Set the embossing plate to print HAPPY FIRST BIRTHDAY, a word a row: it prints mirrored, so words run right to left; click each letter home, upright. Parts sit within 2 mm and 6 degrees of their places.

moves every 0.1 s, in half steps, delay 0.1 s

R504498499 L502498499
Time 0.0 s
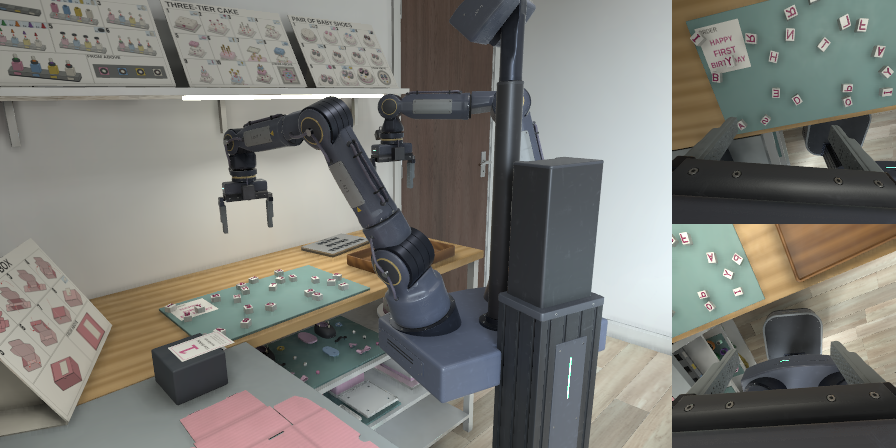C513 R537555584500600500592500540110e613498563 L437573553500600500592500540110e493503500

B500500502
R502498499 B500499506
L504498499 B501497512
B501496519
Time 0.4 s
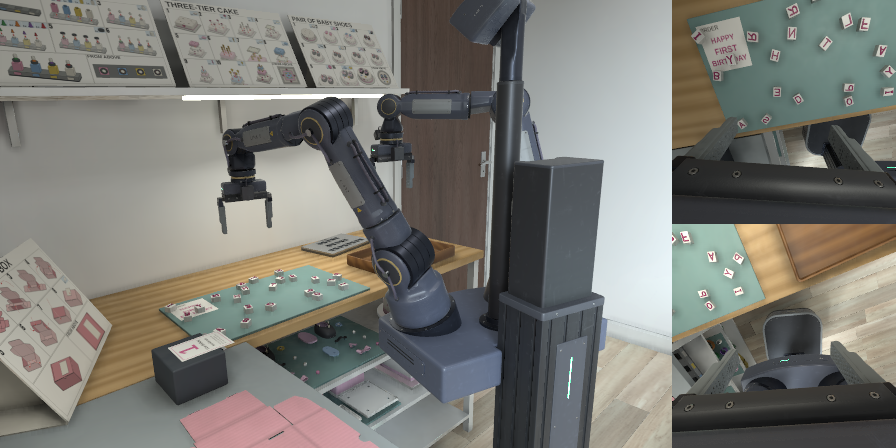C513 R536555583500600500591500542110e612498564 L436573551500600500591500541110e493503499

B501495526
B501494532
B502493537
B502492543
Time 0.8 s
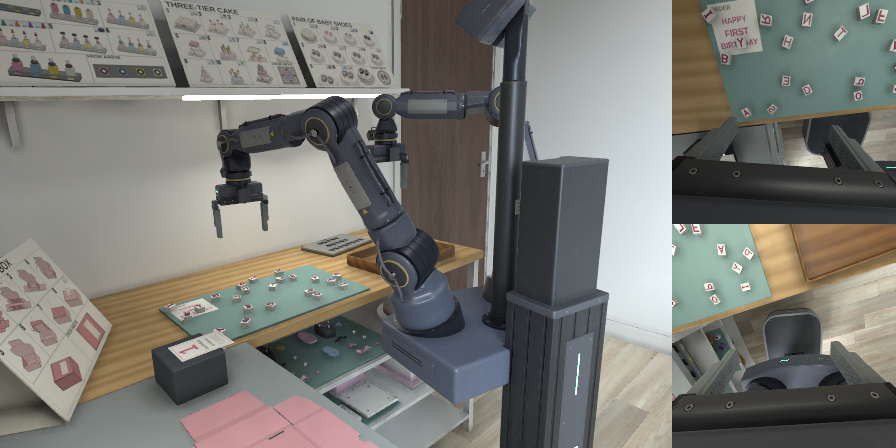C513 R532555581500600500588500548110e610498566 L435573541500600500588500548110e495503494

B502491550
B502490555
B503489559
B503488564
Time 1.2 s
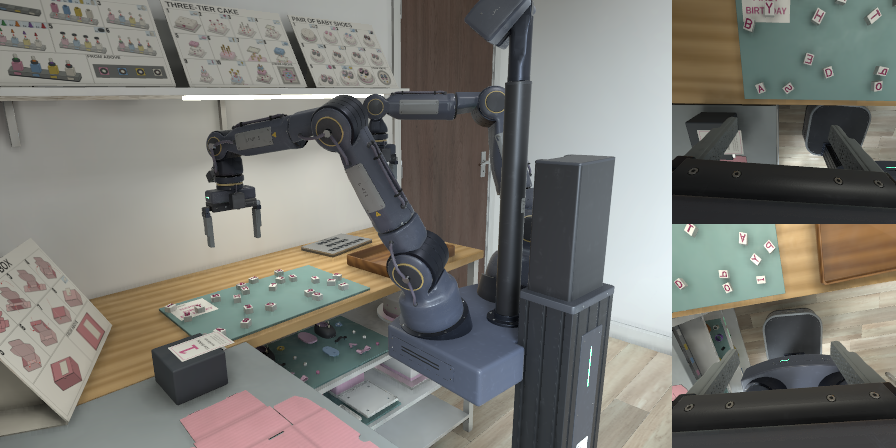C513 R523555573500600500578500562110e602498573 L434573518500600500579500562110e502503481

B504487570
B504486573
B504486576
B504485579
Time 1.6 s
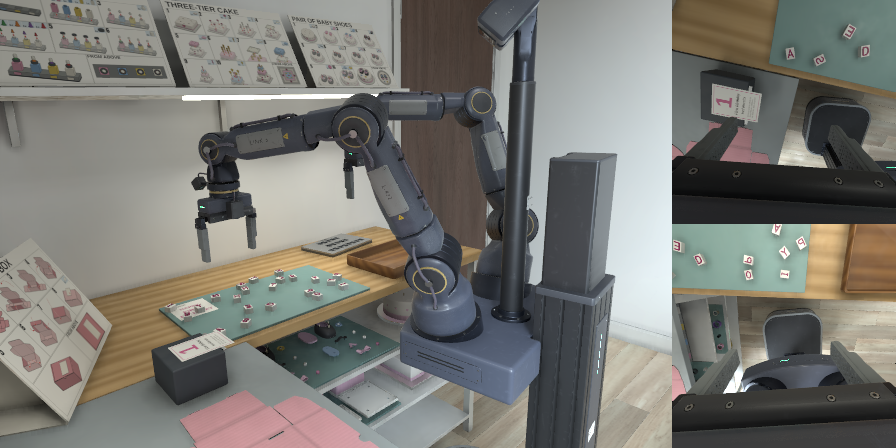C513 R514555563500600500564500577110e591498578 L438573491500600500564500577110e513503468

B504484584
B504484583
B505484586
B505484586
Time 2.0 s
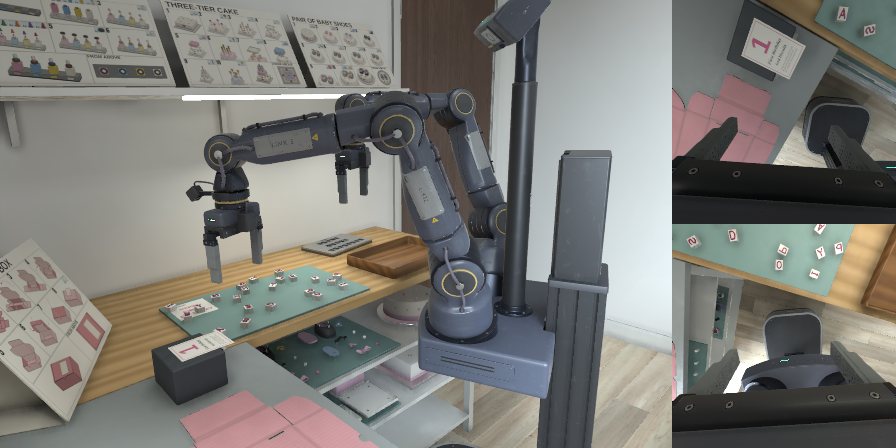C513 R508555550500600500546500589110e581498582 L449573463500600500546500589110e525503459

R502500502 B505484589
B504484589
B505484589
B505483588
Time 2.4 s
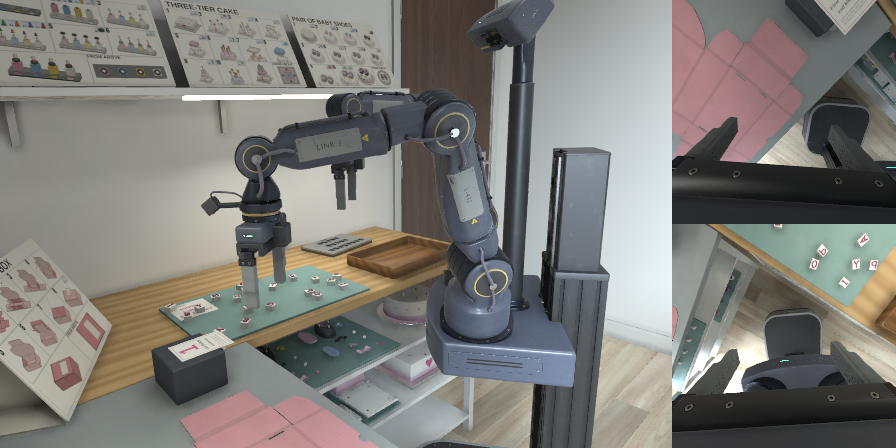C513 R503555534500600500521500598110e566498583 L469573434500600500522500598110e543503450

B505483588
B504484586
B504485584
B504485580
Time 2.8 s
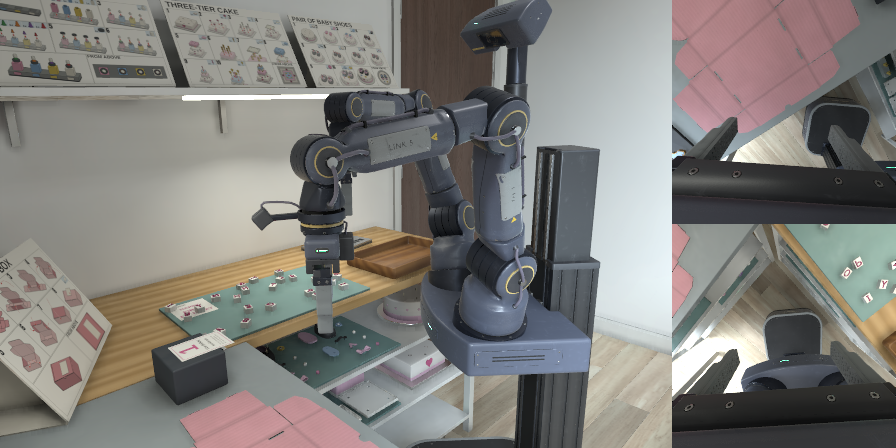C513 R503555515500600500493500600110e549498579 L498573410500600500494500600110e568503445

B504485578
B504486576
B504487570
B503488567
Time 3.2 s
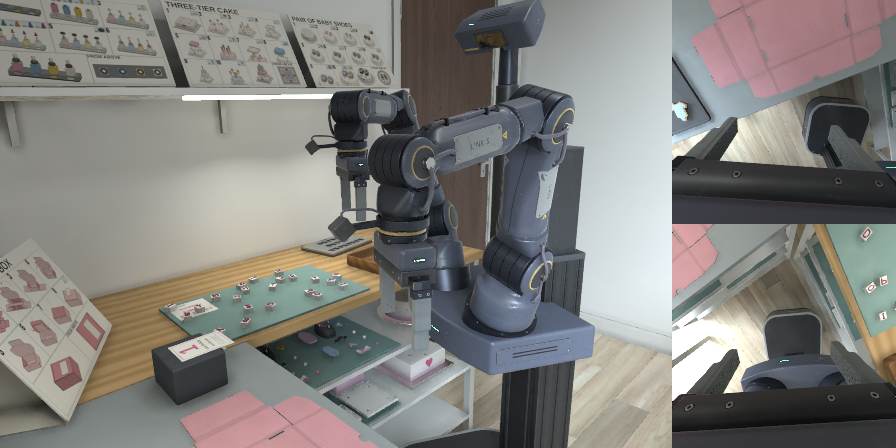C513 R507555503500600500474500597110e540498575 L522573399500600500474500597110e581503446

B503488561
B503489557
B503490554
B502491548
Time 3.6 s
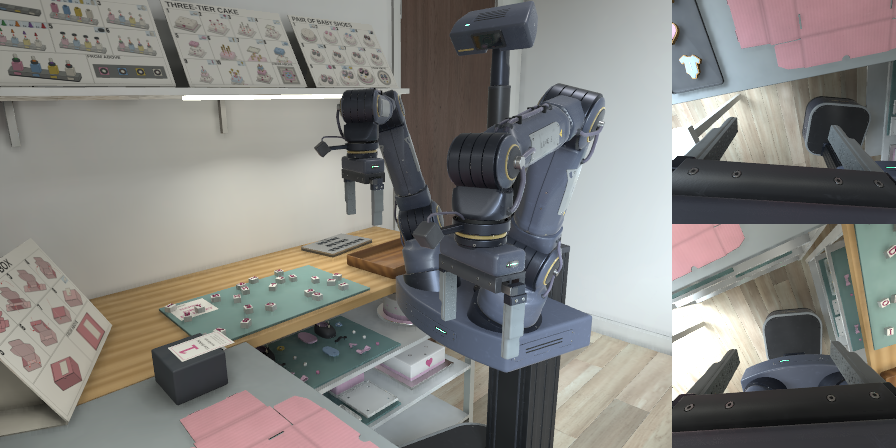C513 R512555491500600500455500590110e529498567 L548573392500600500456500590110e598503451

B502492541
B502493536
B501495529
B501496523
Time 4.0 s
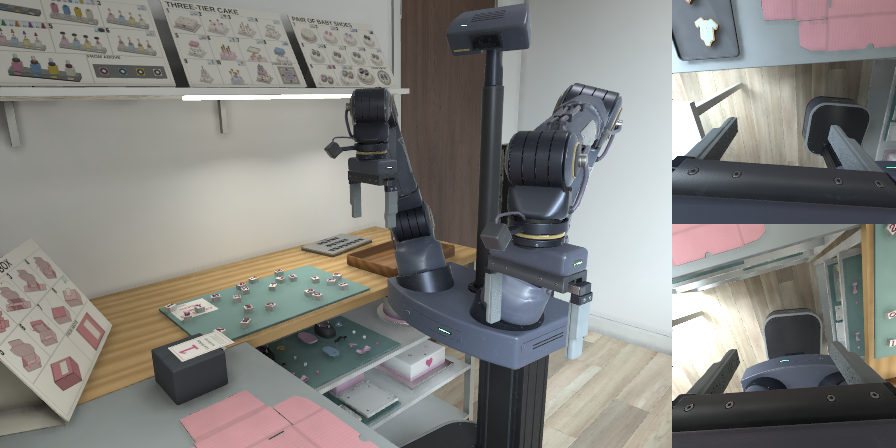C513 R516555485500600500446500584110e525498563 L562573390500600500447500585110e606503454

B501497517
B500498510
hold
hold
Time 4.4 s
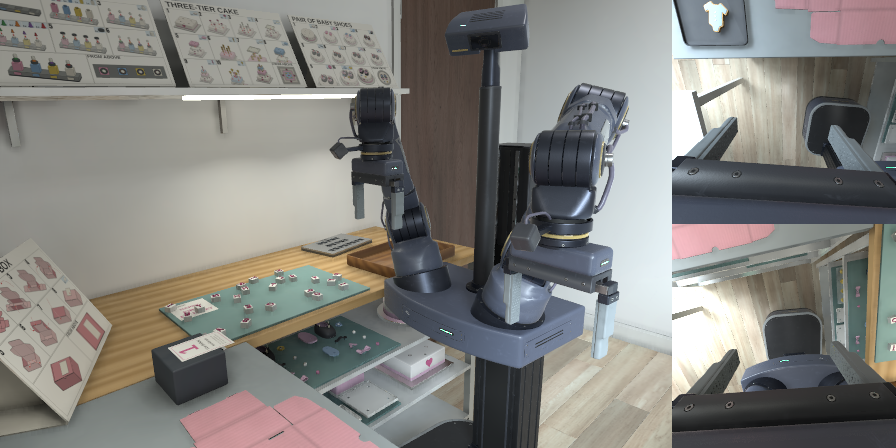C513 R518555483500600500443500582110e524498561 L567573390500600500444500583110e608503455

hold
hold
E493500
E475500
E448499
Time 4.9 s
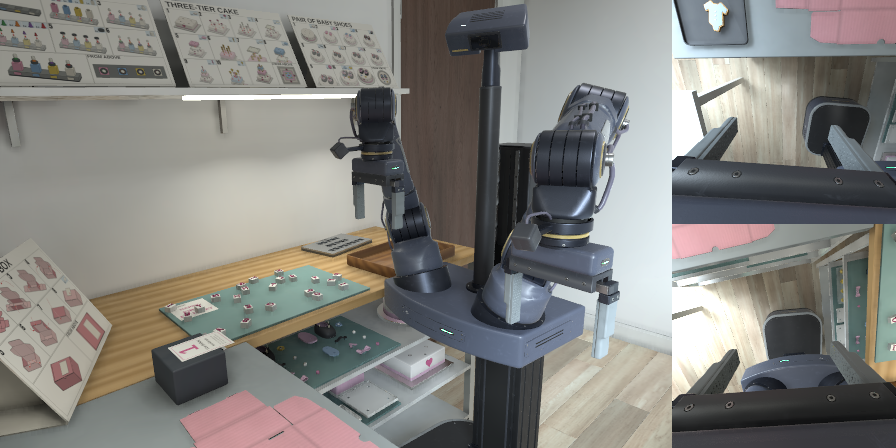C513 R518555483500600500443500582110e524498561 L567573390500600500444500583110e609503456

E417498
E387497
E362497
E343497
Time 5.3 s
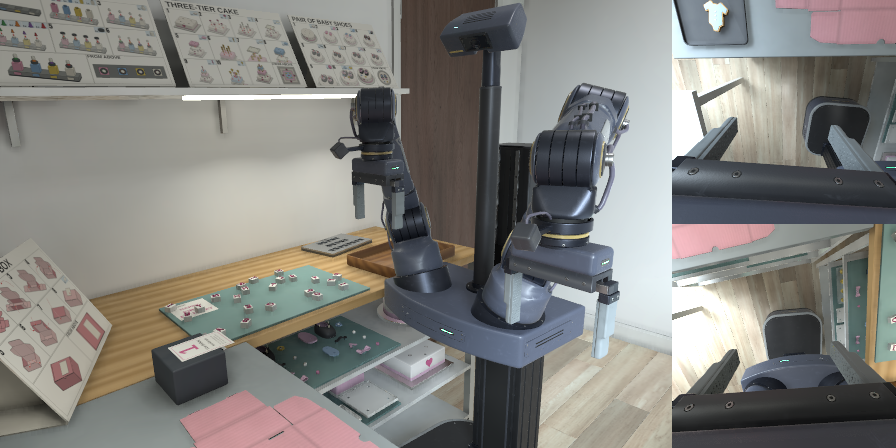C513 R518555483500600500443500582110e524498561 L567573390500600500444500583110e609503456

E332497
E330497
E334497
E345497
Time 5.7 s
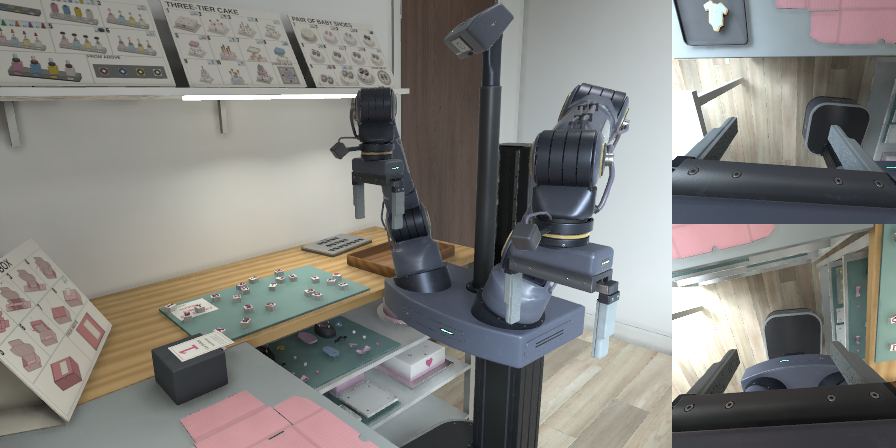C513 R518555483500600500443500582110e524498561 L567573390500600500444500583110e609503456

E364497
E389498
E419498
E452499
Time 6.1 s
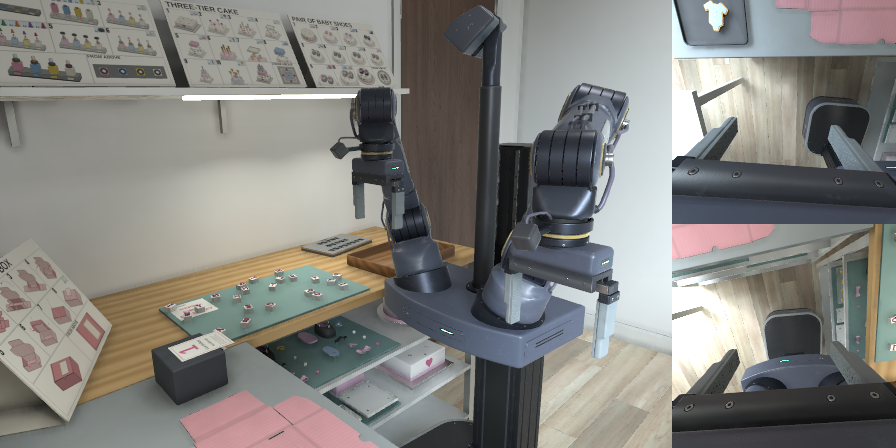C513 R518555483500600500443500582110e524498561 L567573390500600500444500583110e609503456

hold
hold
hold
hold
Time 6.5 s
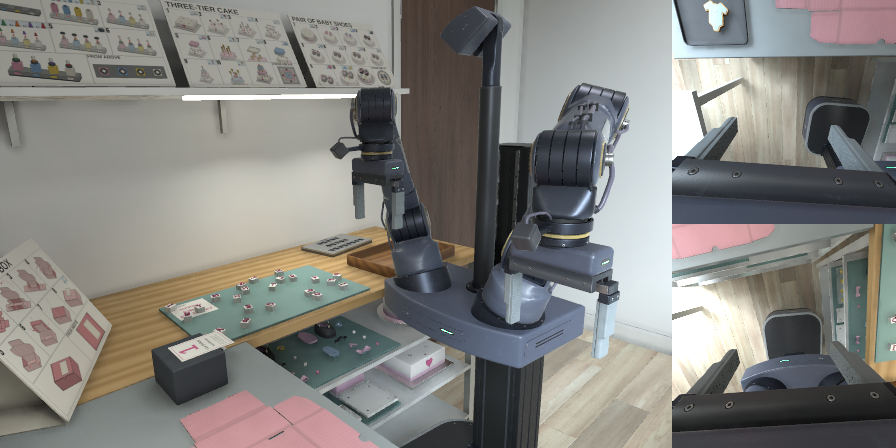C513 R518555483500600500443500582110e524498561 L567573390500600500444500583110e609503456

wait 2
R487508516500502500460
R469518531500504500460
R446532551500506500460
R431542564500508500500
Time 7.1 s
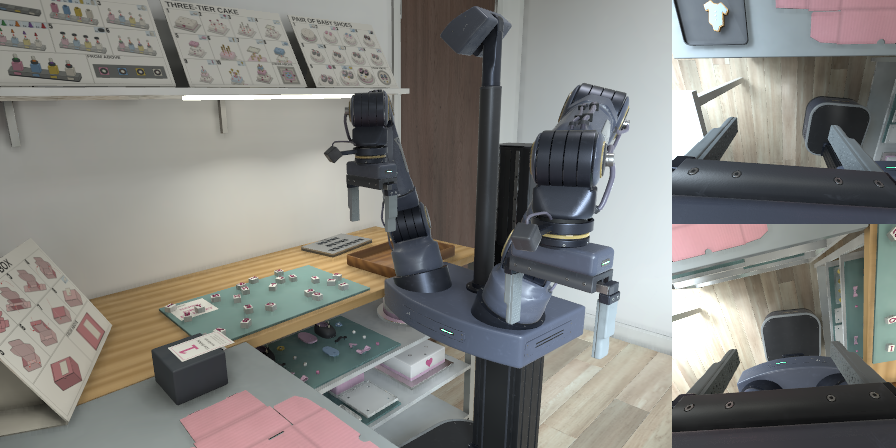C513 R513557487500600500445500583105e523498564 L567573390500600500444500583110e609503456

R424548572500508500460
R424548572500508500460
R424548572500508500467
R423548570500508500500
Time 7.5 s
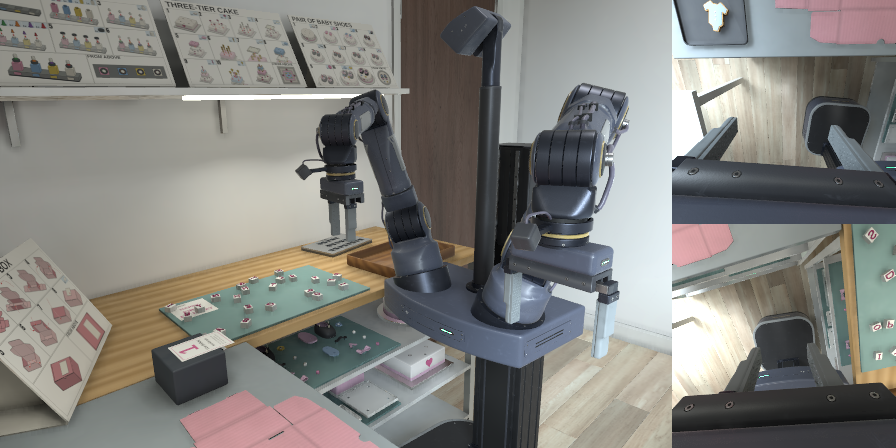C513 R496569503501600500450500587040e520498576 L567573390500600500444500583110e609503456

R422548571498508501500
R422550571498508501500
R424548572501508502500
R423548573501508502500
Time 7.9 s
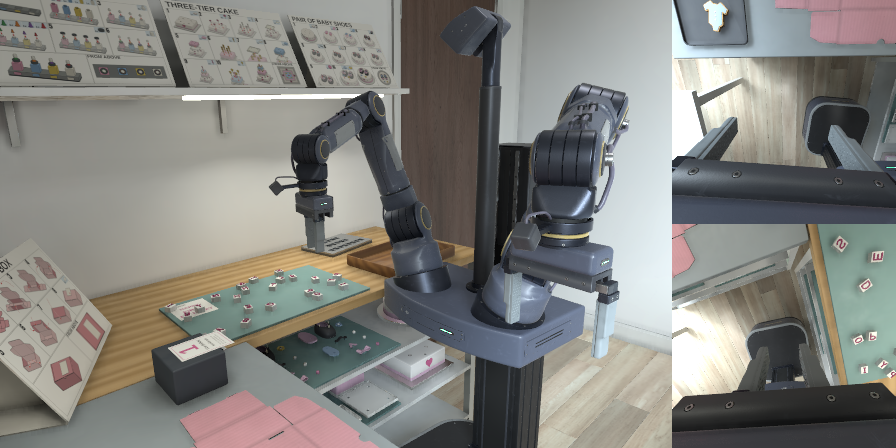C513 R480579517500600500456500590036e518499582 L567573390500600500444500583110e609503456

R422548571500506500500
R425548569500506500500
R425548569501508502500
R424548572501508502500
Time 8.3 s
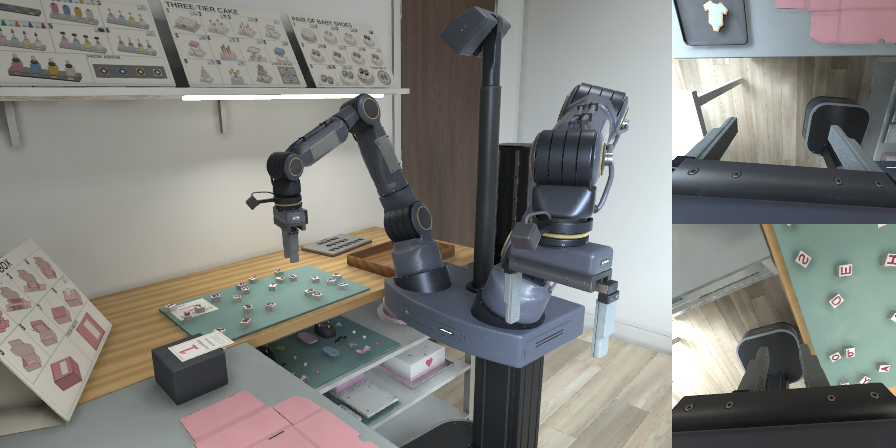C513 R463590532501600500460500592036e514501583 L567573390500600500444500583110e609503456

R424548572498508501500
R422550571498508501500
R425548569500508500500
R423548570501508502500
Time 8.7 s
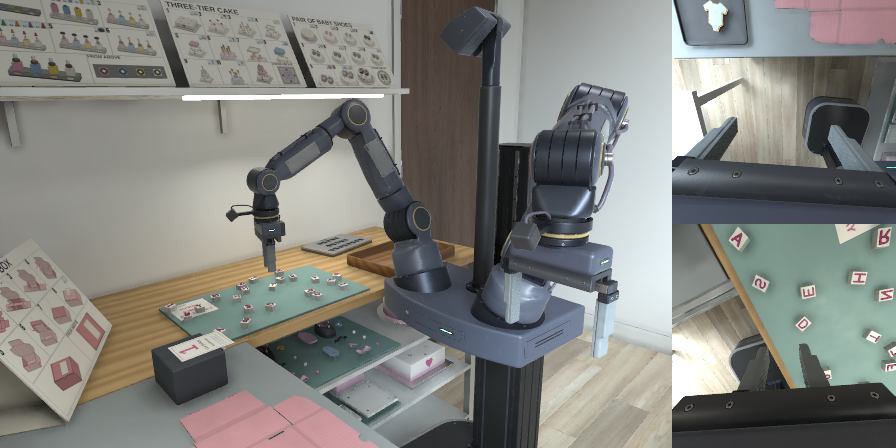C513 R447600546501600500465500594036e506504582 L567573390500600500444500583110e609503456

R423548570501508502500
R423548570500508503500
R423548570498508501500
R426548568500508500500
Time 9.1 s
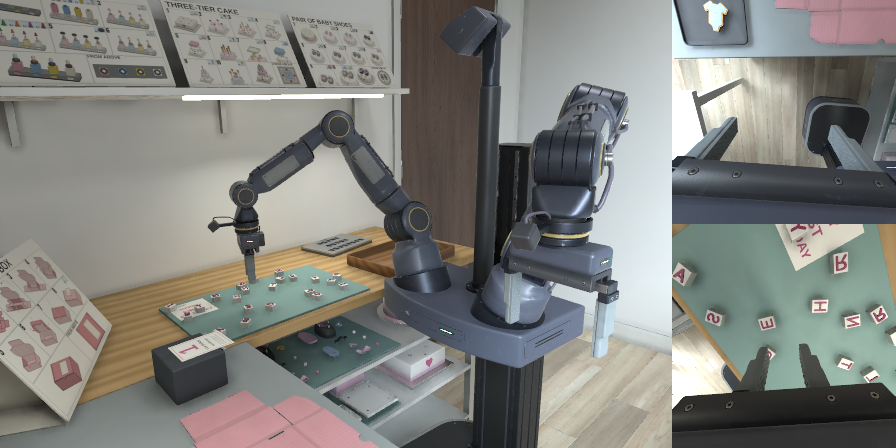C513 R433609559500600500470500595036e498510581 L567573390500600500444500583110e609503456

R441538555501506502500
R460528539501506502500
R480512520
hold
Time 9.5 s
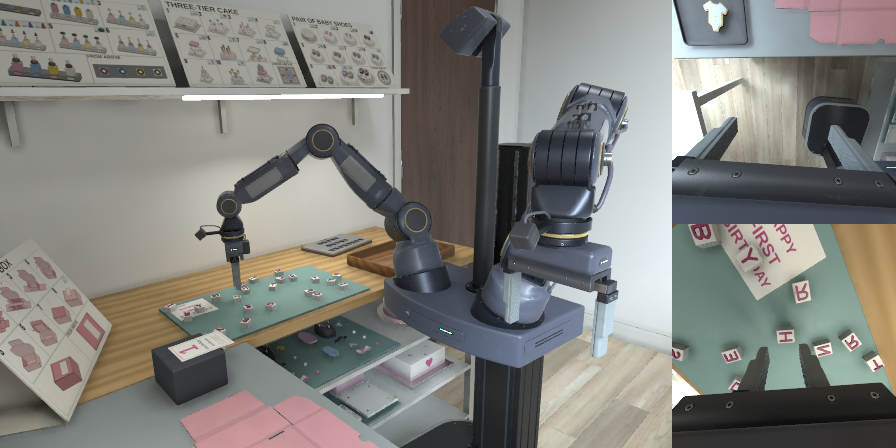C513 R421617569501600501475500597036e487519582 L566573390500600500444500583110e609503456

hold
hold
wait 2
R503496500
hold
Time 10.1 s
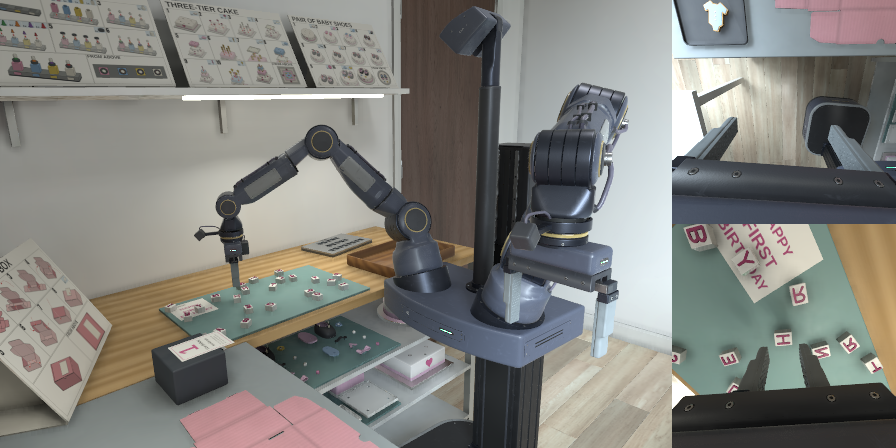C513 R421617569500600501475499597036e488519582 L567573390500600500444500583110e609503456

hold
hold
R501516502
R501532502
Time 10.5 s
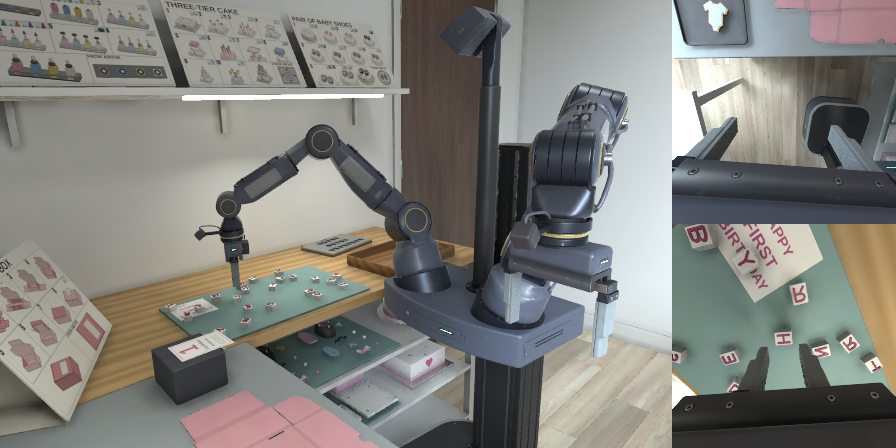C513 R421617569500600501475499597036e488518582 L567573390500600500444500583110e609503456

R501542502
R501540502
R501534502
R501526502
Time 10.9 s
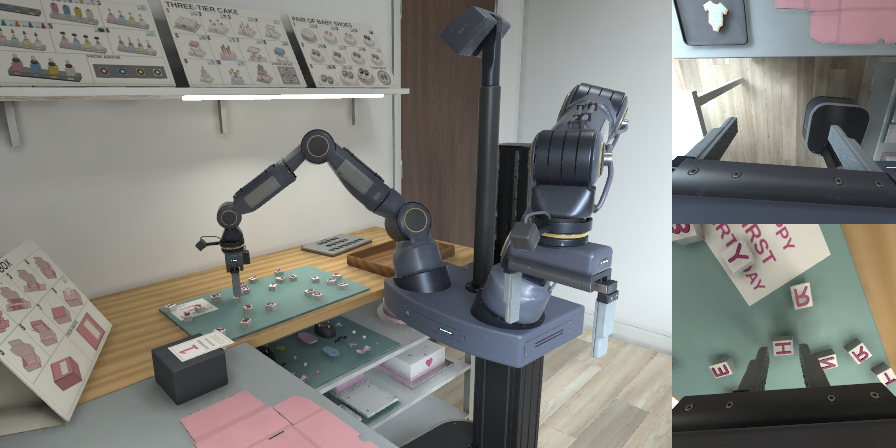C513 R421625569500600501475499597036e485521581 L567573390500600500444500583110e609503456

R501514502
hold
hold
R502498499498500501464
hold
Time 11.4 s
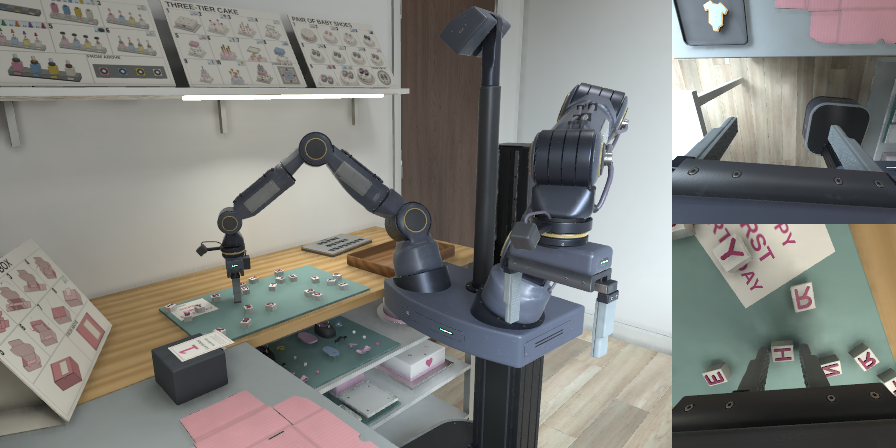C513 R421628569500600501475500597036e483523581 L567573390500600500444500583110e609503456

R501498502500500500500
hold
hold
hold
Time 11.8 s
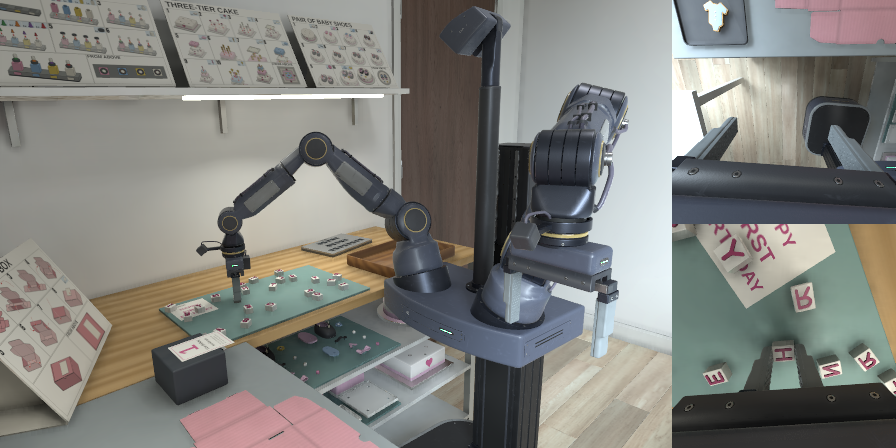C513 R421628569500600500475500597025e483523581 L567573390500600500444500583110e609503456

R503496500
R503478500
R504456505
R513436528500496500500
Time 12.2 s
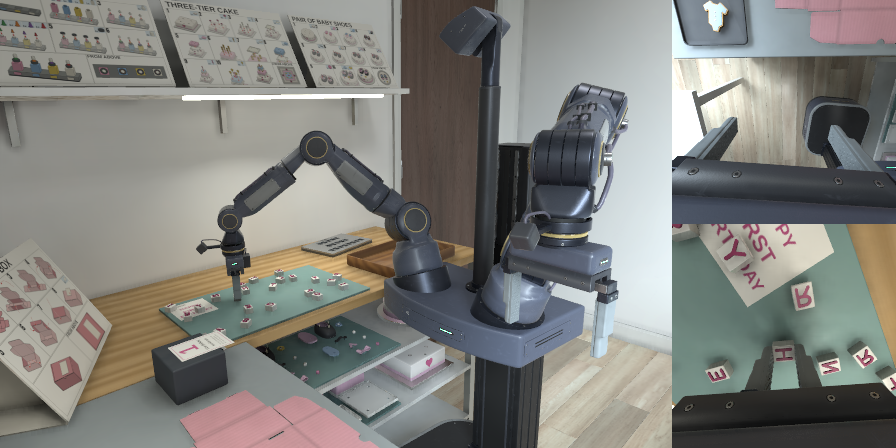C513 R421626569500600500475500597025e484522581 L566573390500600500444500583110e609503456

R527434556500494500500
R538458583500492500500
R546482600500490500500
R551498606500488500500
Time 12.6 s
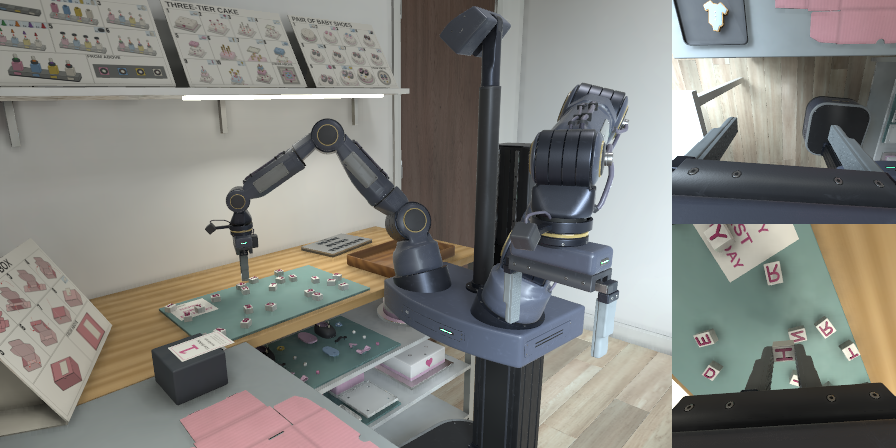C513 R428615584500600500469500595025e494514590 L567573390500600500444500583110e609503456

R552500608500488500500
R552500608502488499500
R552498611502488499500
R552498608500490500500
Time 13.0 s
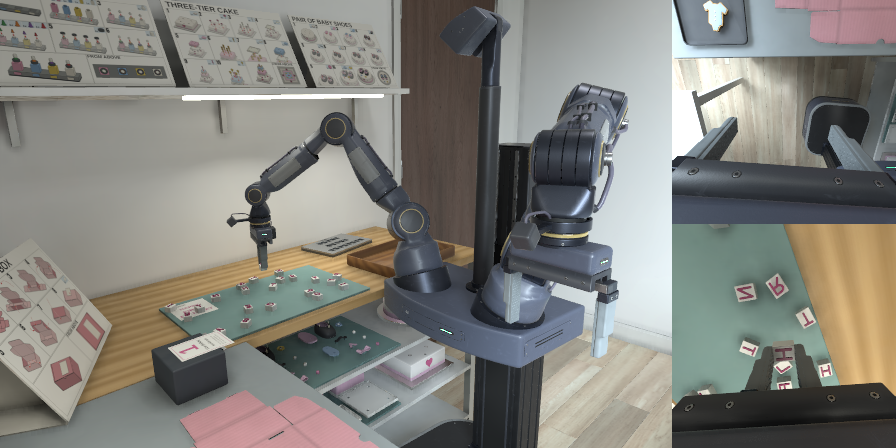C513 R439615607500600500461500592025e502510599 L567573390500600500444500583110e609503456

R552498608500490500500
R550498609500488500500
R551500606500488500500
R549500605500488500500
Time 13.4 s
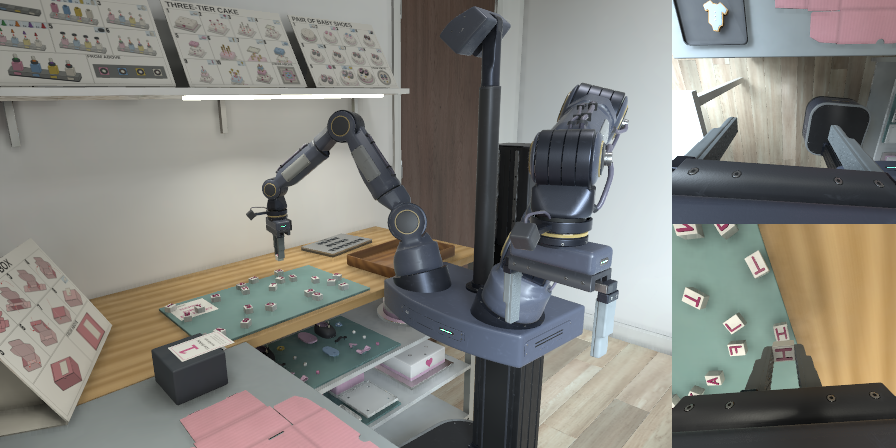C513 R448615627500600500454500589025e506509604 L567573390500600500444500583110e609503456

R552498608502488499500
R551498606502488499500
R551498606500488500500
R551500606500488500500
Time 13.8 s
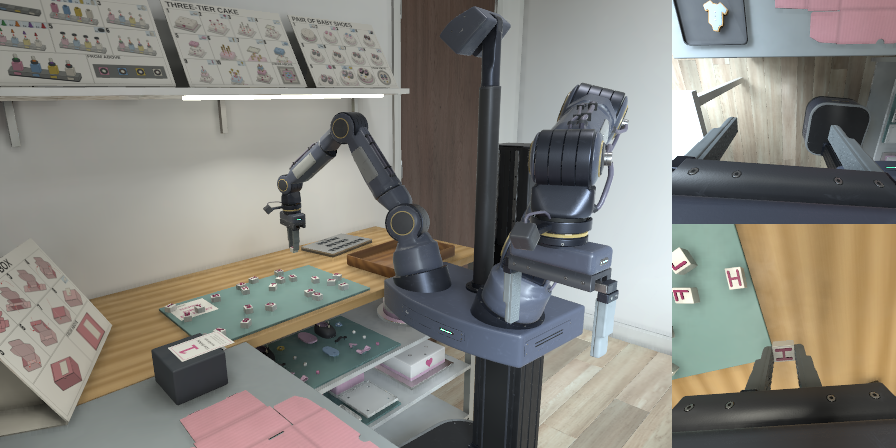C513 R460615652500600500446500584025e509511612 L566573390500600500444500583110e608503455

R552500608501490502500
R552498608501490502500
R553498609500488500500
R551500606502488499500
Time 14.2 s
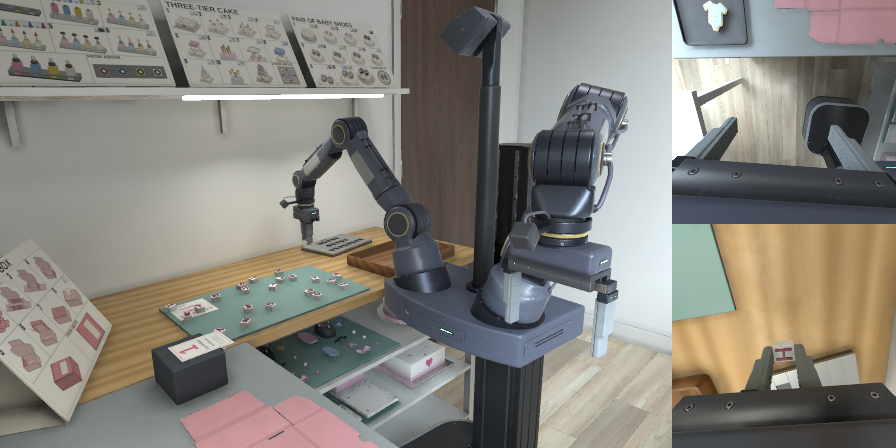C513 R470615674500600500439500579025e508515620 L567573390500600500444500583110e608503455

R552500608502488499500
R552498608501488502500
R551498606501488502500
R551500606501488502500
